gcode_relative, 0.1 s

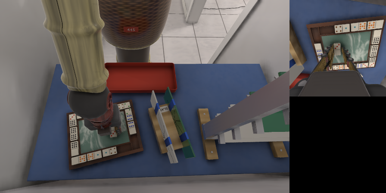R 590 -80 803, 1 0 -100, 14 -99 0, 29. Base. Camera 719 15 1374, -41 5 -91, 5 100 4

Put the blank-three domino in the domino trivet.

G91 G1 X0.0 Y0.0 Z0.0 A0.0 B0.0 C0.0 S17.6
